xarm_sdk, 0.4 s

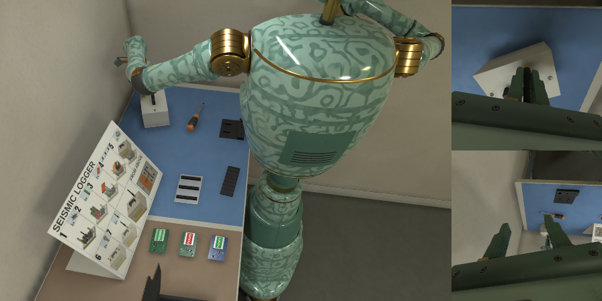R 397 -125 392, 24 47 -85, -97 1 -26, 58. L 389 575 131, 0 0 -100, 93 -36 0, 12. Base. Camera -752 301 1040, 66 -6 -75, -4 -100 5
right.set_servo_cartesian([396.6, -125.1, 391.8, -163.0, 26.9, -82.9])
right.set_gripper_position(448)
left.set_servo_cartesian([389.0, 575.4, 131.1, -179.9, 0.0, 69.0])
left.set_gripper_position(96)
base.move(0.0, 0.0, 0.0)

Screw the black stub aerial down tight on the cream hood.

right.set_servo_cartesian([396.7, -125.0, 391.7, -163.0, 26.9, -82.9])
left.set_servo_cartesian([389.4, 575.4, 130.8, -179.9, 0.0, 68.9])
left.set_gripper_position(204)
